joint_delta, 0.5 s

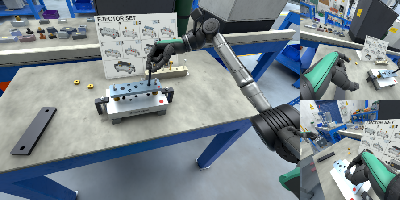R joints 52 37 -22 84 96 -81 9, 549 -144 197, -38 65 -65, 86 51 0, 4, tips 16 32 124, 17 57 125, 7 45 63, -10 42 56, -22 41 51. L joints 84 92 -80 101 142 -40 7, 518 327 231, 6 -84 -54, -100 -8 0, 54, tips 15 0 124, 15 -93 126, 6 -44 74, -10 -40 66, -22 -39 60. Torso joints 228. Base. Head -15 39. Camera 144 -22 478, 65 -20 -73, -26 -97 4

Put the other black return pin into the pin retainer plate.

R477492496491492516475496t503516495i501486495m500500501r500500501l500500501 L500500500501500500500501t500500500i500500500m500500500r500500500l500500500 B500500500 E500499
